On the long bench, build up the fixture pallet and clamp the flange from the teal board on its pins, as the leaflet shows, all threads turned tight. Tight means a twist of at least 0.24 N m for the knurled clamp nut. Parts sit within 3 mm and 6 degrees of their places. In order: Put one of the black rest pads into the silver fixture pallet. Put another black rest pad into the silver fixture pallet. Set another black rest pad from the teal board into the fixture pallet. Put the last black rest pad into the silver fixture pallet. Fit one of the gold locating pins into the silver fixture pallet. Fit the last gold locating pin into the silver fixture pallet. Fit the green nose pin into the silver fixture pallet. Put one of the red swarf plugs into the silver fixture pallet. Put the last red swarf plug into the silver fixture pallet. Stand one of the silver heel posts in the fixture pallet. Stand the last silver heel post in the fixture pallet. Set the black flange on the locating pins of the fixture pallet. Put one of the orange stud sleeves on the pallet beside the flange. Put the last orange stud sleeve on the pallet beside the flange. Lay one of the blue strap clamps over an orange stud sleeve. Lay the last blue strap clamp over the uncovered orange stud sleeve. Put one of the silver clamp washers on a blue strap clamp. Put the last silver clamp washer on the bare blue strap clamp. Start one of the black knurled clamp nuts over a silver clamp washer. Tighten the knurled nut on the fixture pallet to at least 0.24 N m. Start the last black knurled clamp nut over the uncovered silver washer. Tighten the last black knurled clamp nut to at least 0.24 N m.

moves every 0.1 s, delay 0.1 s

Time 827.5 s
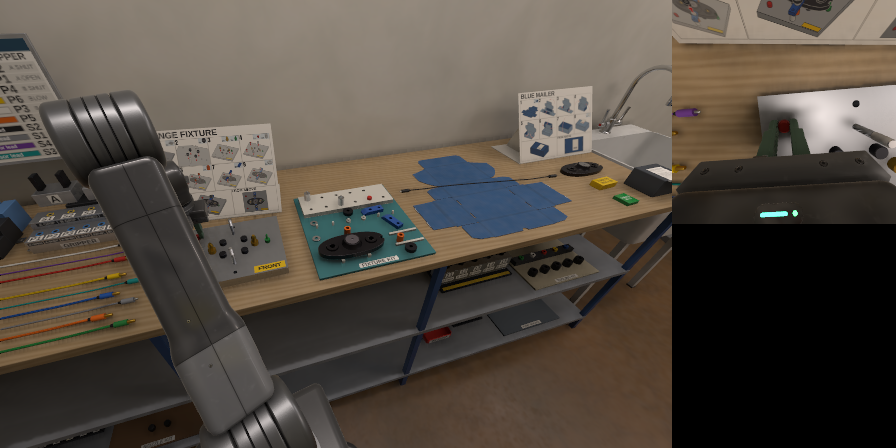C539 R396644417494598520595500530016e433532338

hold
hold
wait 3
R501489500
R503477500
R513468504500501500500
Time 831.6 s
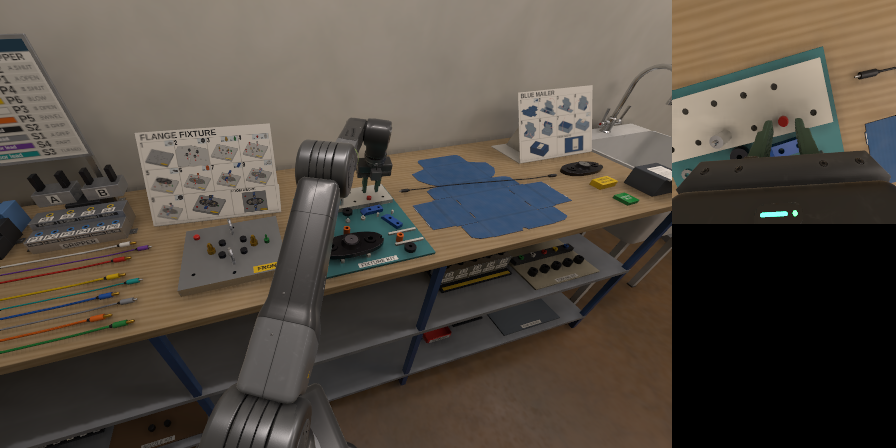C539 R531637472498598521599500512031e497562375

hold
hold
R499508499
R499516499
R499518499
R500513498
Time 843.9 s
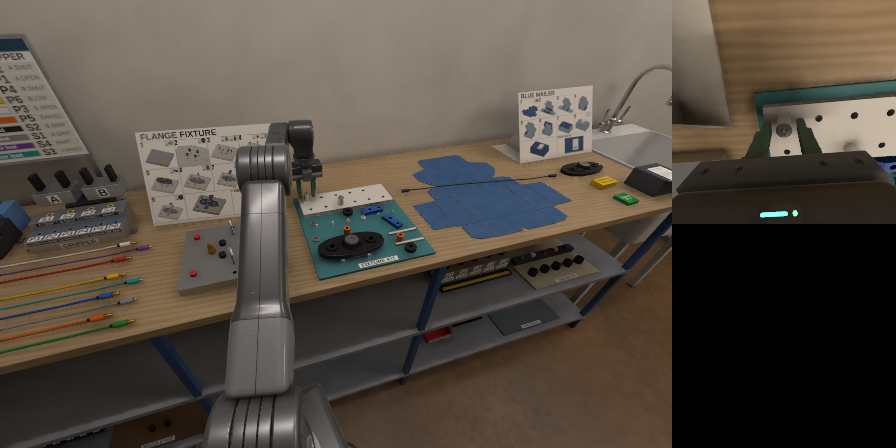C539 R475642470500600500596500529035e467566379

hold
hold
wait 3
R500489499
R499479498
R493471493
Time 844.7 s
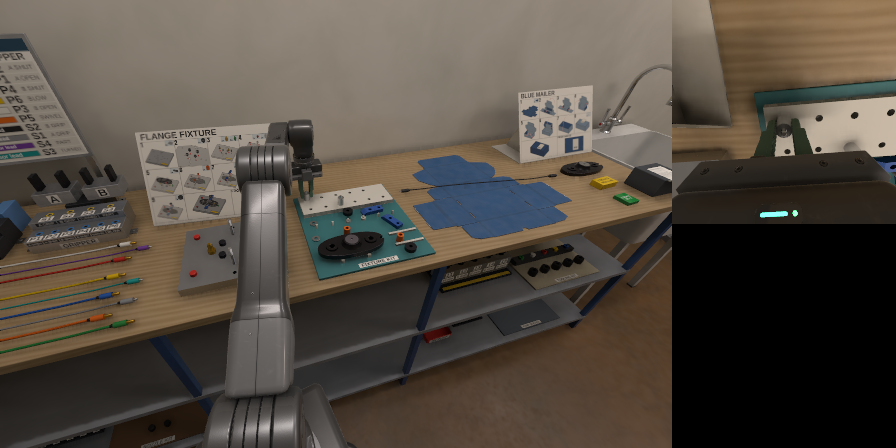C539 R475641470500600500596500529021e467566379

R484470487
R469475477
R457482469
R450488464
R449493463
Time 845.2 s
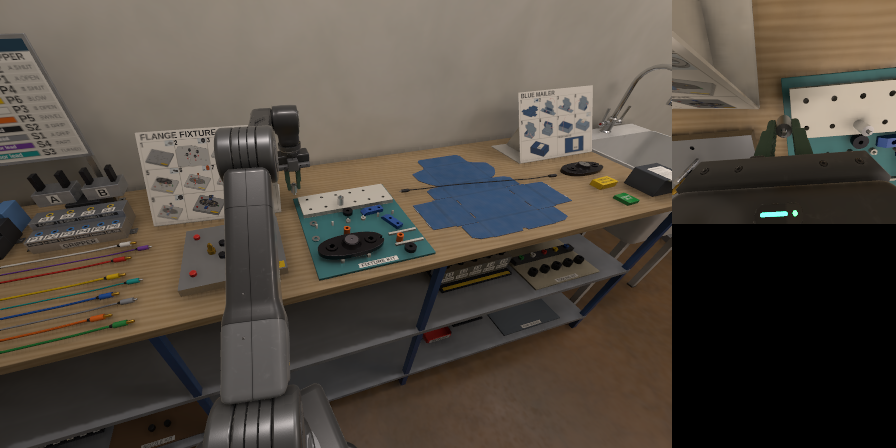C539 R460628460500600500596500529021e459548367

R449497463
R449499463
R449501463
R450504464
R455510467
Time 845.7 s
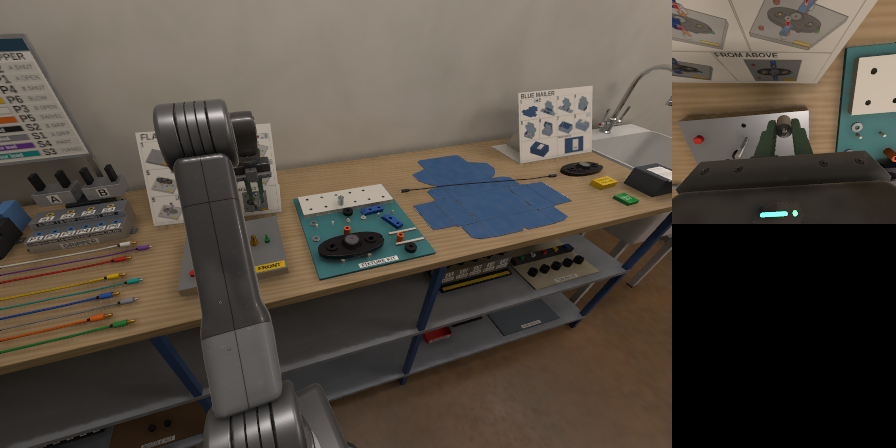C539 R433627440500600500596500529021e448537353

R462515471
R476518481
R489517492
R498512498
R500505499
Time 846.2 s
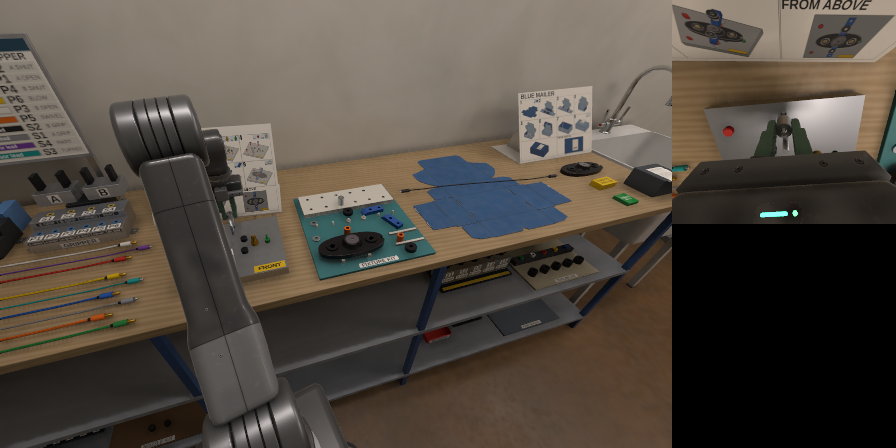C539 R419635430500600500596500529021e442536350

hold
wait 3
R501499500
R502499500
hold
hold
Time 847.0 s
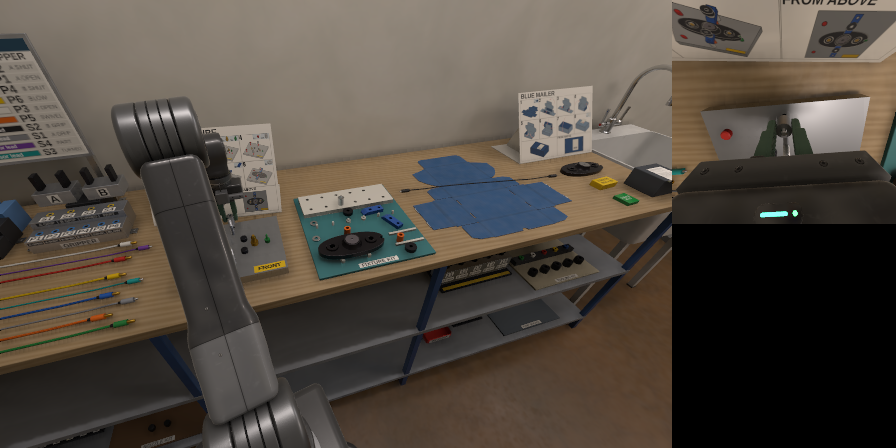C539 R419637430500600500596500529021e442537350

R500499499
hold
R500502499
R500506499
R500509499
R500510499
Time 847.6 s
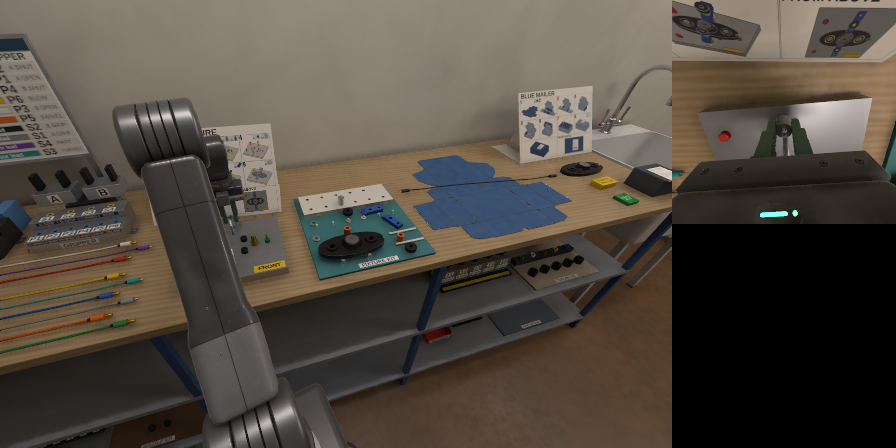C539 R419639430500600500596500529021e442537351

R501507499
R501503499
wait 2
R500500499500500500510
R500500499500500500508
hold
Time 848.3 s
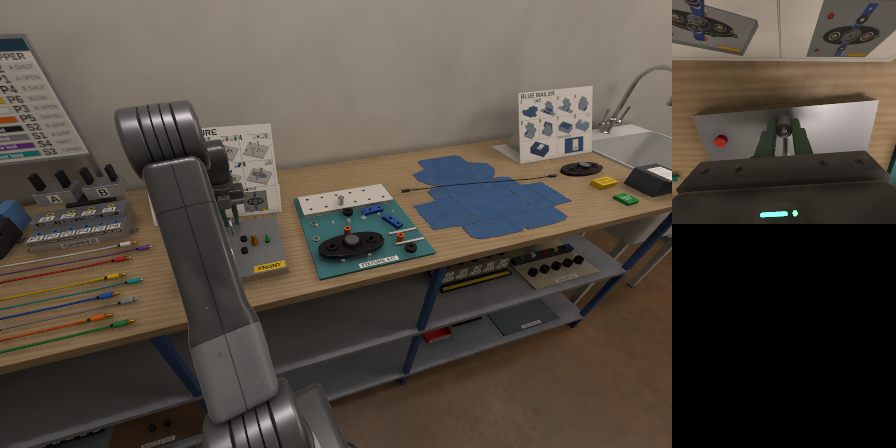C539 R419641430500600500596500529021e442538352

hold
hold
R501499499
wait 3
R500488499
R502476500
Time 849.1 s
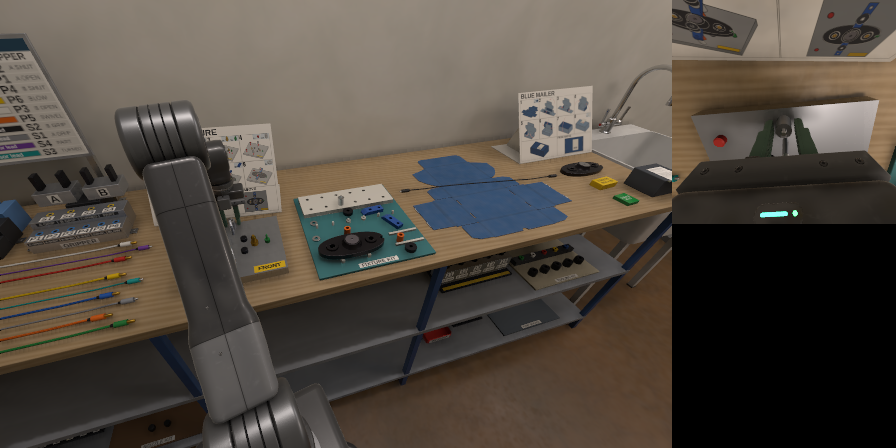C539 R420642430500600500596500529029e442538352

R511468503
R524469508500500500506
R542477515
R557486521
R564494524
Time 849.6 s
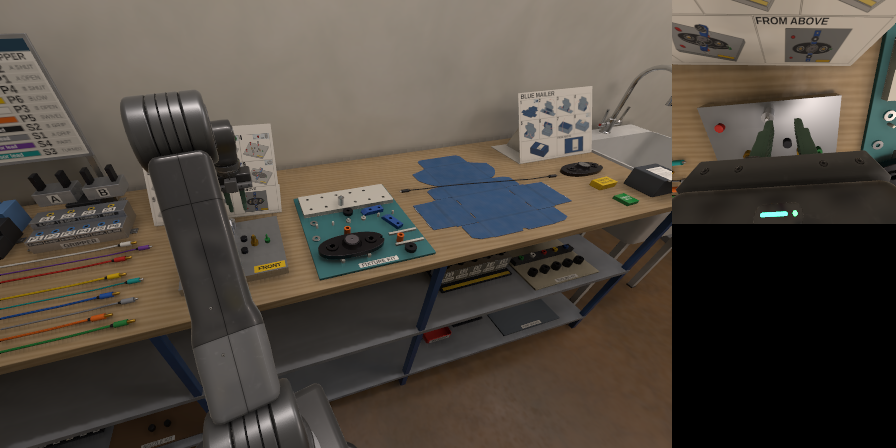C539 R429628434500600500596500529029e448534350

R564498523
R564499523
R564499523
R564500524
R564500523
